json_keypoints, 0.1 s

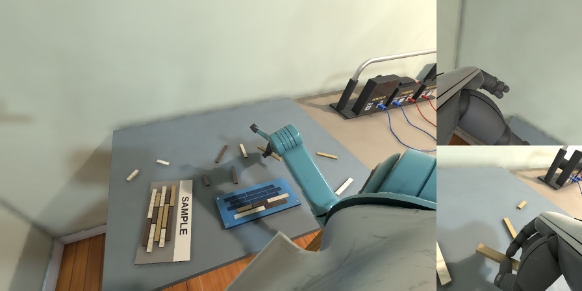R 370 -520 900, 36 6 -93, 3 -100 -5, 1, tips 18 34 106, 19 57 108, 7 44 64. L 461 95 1454, 22 -83 -50, -94 -32 11, 96, tips 15 12 123, 21 -106 124, 4 -106 125. Base. Head -41 44. Camera 110 -54 1429, 54 -47 -70, -65 -76 0
{"right": {"points": [326.0, -526.9, 1011.2, 369.2, -508.9, 900.2, 369.9, -530.3, 899.0], "thumb": [18.0, 34.0, 106.2], "index": [18.7, 56.8, 107.7], "middle": [6.7, 44.0, 64.3]}, "left": {"points": [434.1, 194.7, 1514.4, 406.2, 76.2, 1460.0, 515.5, 112.9, 1447.6], "thumb": [15.1, 11.9, 123.1], "index": [21.2, -105.6, 124.3], "middle": [4.1, -106.2, 125.3]}, "base": [0.0, 0.0, 0.000], "head": [-0.711, 0.775]}

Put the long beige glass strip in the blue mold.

{"right": {"points": [314.0, -516.1, 1015.5, 353.3, -489.9, 904.7, 357.1, -509.5, 903.2], "thumb": [18.1, 38.9, 103.7], "index": [19.6, 51.7, 104.6], "middle": [6.6, 44.5, 63.5]}, "left": {"points": [434.1, 194.8, 1514.3, 406.2, 76.4, 1459.9, 515.5, 113.1, 1447.5]}, "base": [-0.2, 0.0, 0.000], "head": [-0.710, 0.775]}
